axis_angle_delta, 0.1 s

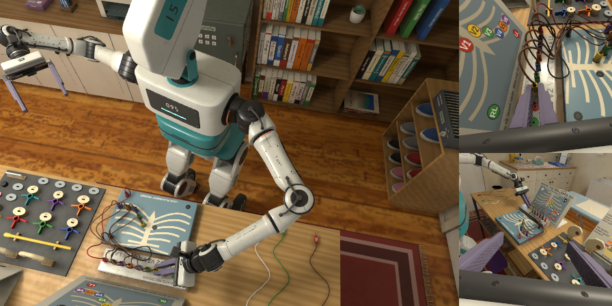R 309 -431 353, 42 79 -44, 88 -47 0, 128. L 564 172 81, 34 -63 -70, -88 -47 0, 11. Base. Camera 639 459 1145, -48 -24 -84, -47 88 2

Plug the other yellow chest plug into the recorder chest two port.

right position: 0.0 0.0 0.0
left position: 0.0 0.0 -1.1; rotation: 0.37 0.92 0.09 0.1; gripper: 0.0
base: 0.0 0.0 0.0
